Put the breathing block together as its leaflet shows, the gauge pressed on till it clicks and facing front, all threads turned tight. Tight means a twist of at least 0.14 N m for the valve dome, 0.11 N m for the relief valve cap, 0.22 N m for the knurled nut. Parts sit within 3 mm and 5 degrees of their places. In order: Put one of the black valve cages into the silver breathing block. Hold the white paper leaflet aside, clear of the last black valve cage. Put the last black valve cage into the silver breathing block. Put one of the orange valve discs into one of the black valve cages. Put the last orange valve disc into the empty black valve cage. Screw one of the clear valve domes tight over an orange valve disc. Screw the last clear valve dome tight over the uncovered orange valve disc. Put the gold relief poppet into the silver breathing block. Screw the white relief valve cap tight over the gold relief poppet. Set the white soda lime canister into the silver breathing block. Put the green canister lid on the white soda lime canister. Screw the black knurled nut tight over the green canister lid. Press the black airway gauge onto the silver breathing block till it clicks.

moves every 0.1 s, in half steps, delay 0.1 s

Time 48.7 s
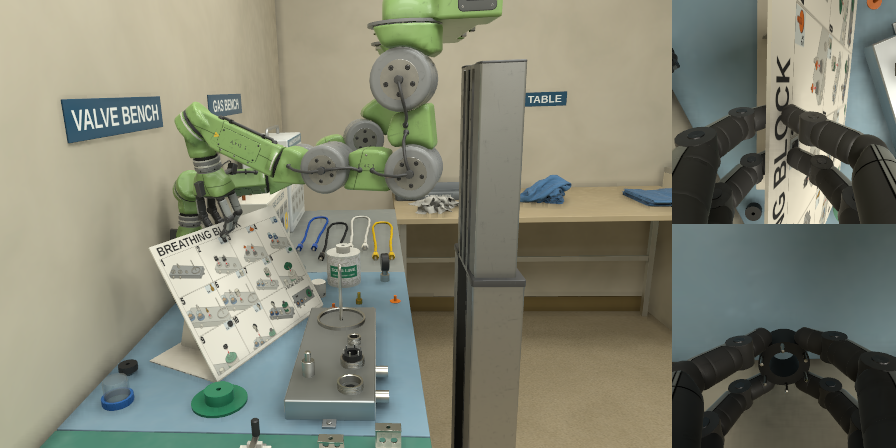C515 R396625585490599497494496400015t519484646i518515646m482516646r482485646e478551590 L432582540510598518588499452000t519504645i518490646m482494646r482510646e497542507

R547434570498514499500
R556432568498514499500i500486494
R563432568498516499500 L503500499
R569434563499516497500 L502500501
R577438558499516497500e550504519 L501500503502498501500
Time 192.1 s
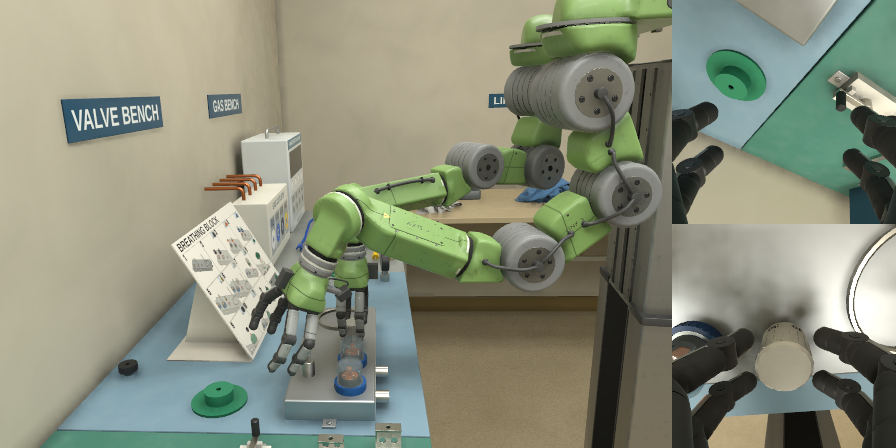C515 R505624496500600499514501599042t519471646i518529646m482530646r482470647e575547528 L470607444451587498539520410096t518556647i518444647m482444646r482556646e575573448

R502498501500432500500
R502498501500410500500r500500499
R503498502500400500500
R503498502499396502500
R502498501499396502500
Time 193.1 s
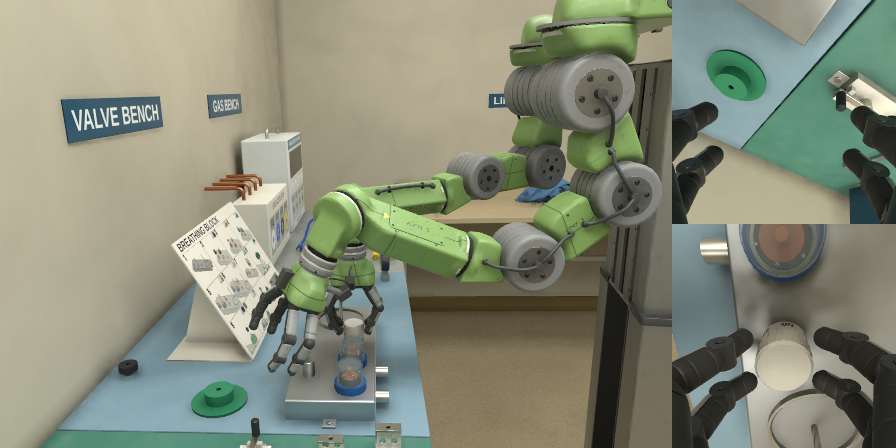C515 R505624496500600500400500496043t519471646i518530646m482530646r482471646e575553528 L470607444451587498539520410096t518556647i518444647m482444646r482556646e575573448

R503500502500396500500
R503500502500396500500
R502498501500394500500
R502498501500396500500
R502498501500396500500
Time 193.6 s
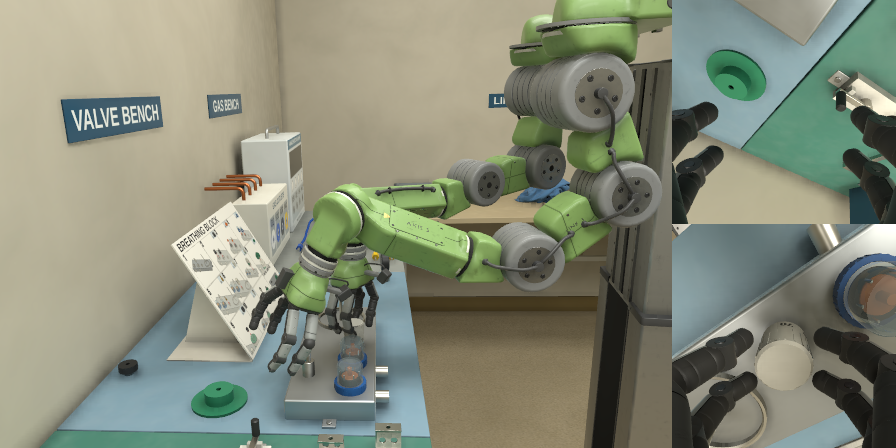C515 R505624496500600500449500414043t519471646i518530646m482530646r482471646e576556528 L470607444451587498539520410096t518556647i518444647m482444646r482556646e575573448

R502500501500394500500
R502498501499396502500
R503498502500396500500
R503498502500396500500
R502498501500394500500
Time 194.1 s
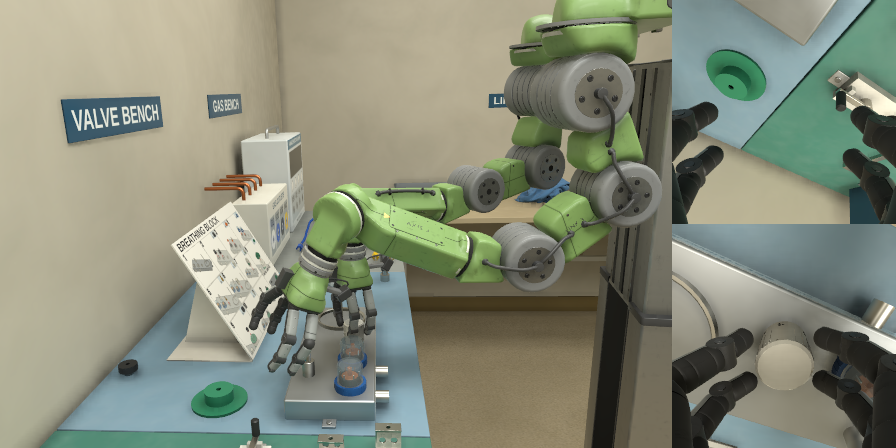C515 R505624496500600500544500410043t519471646i518530646m482530646r482471646e576560528 L470607444451587498539520410096t518556647i518444647m482444646r482556646e575573448

R502500501500396500500
R503498499499396502500
R504498501499418502500
R503500502500460500500
hold
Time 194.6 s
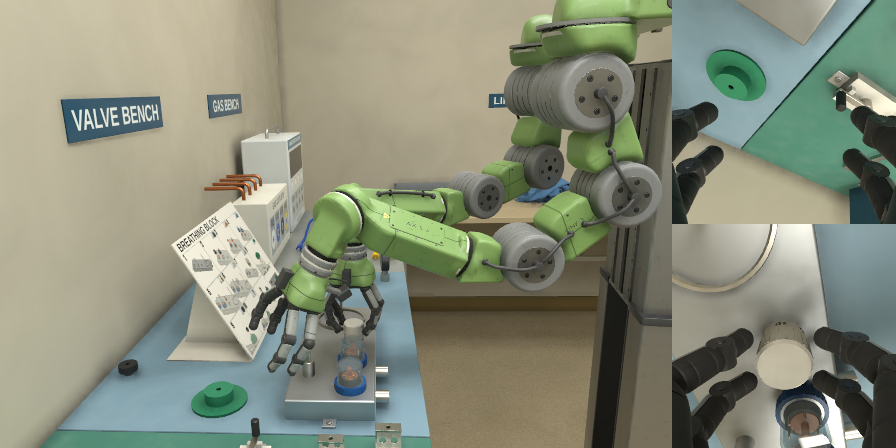C515 R505624496500600500597500475043t519471646i518530646m482530646r482471646e576563528 L470607444451587498539520410096t518556647i518444647m482444646r482556646e575573448

hold
hold
Rt500505500i500495500m500495500r500505500
Rt500510500i500489500m500490500r500511500
Rt500511500i500489500m500489500r500511500
Rt500502500i500496500m500497500r500503500
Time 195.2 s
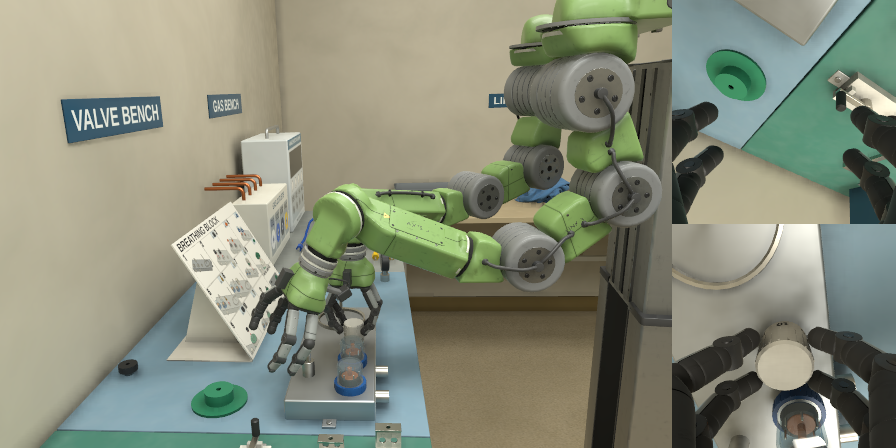C515 R505624496500600500597500476029t519478646i518523647m482524646r482477646e576563528 L470607444451587498539520410096t518556647i518444647m482444646r482556646e575573448

Rt500504498i500491497m500492498r500508497
Rt500509496i500484494m500486495r500514495
Ri500484494m500486495r500515495
Rt499507498i500489496m500491497r500510497
R502496501500514500500t499506498
R502496501500540500500i500489496
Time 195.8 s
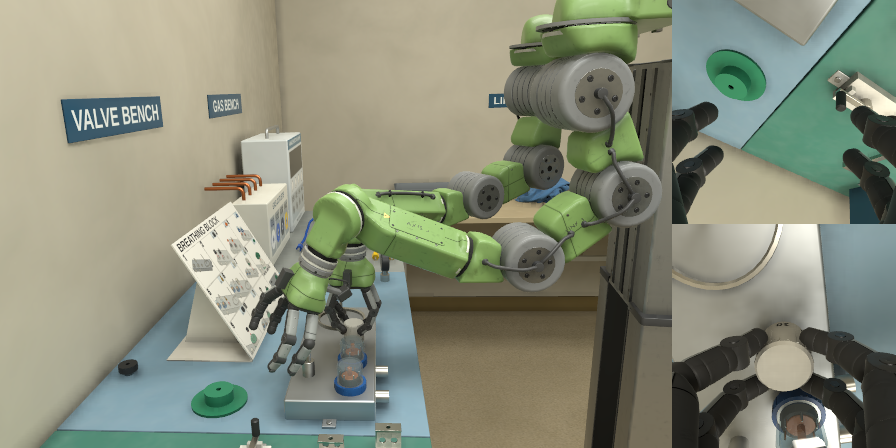C515 R505624496500600500597500476022t519481645i518519646m482519645r482482645e576563528 L470607444451587498539520410096t518556647i518444647m482444646r482556646e575573448

R502498501500568500500
R502498501500588500500
R502498501500600500500t500507498i500488496m500490497r500510497
R502498501500604500500t500508497i500486495m500488495r500512495
R502498501500604500500t500510497i500484494m500486495r500514495
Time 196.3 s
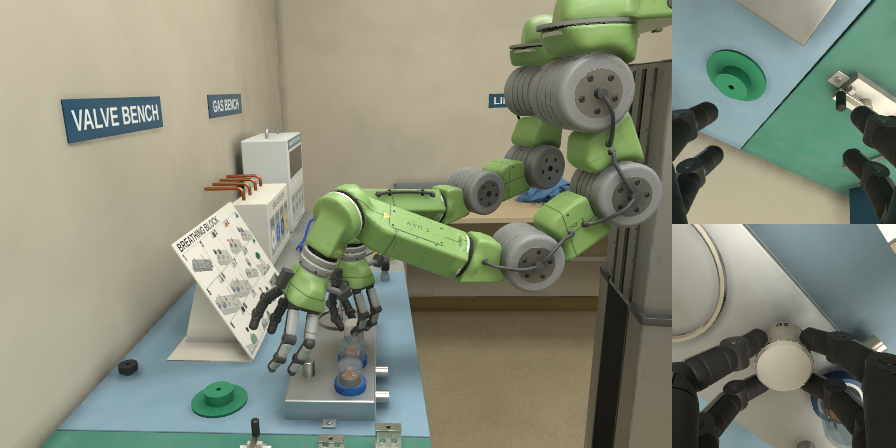C515 R505624496500600500561500421022t519481645i518519646m482519645r482482645e576561528 L470607444451587498539520410096t518556647i518444647m482444646r482556646e575573448

R502498501500606500500t500510496i500483493m500485494r500515494
R502498501500606500500
R502498501500604500500i500484494
R503496502500604500500
R503496502500604500500
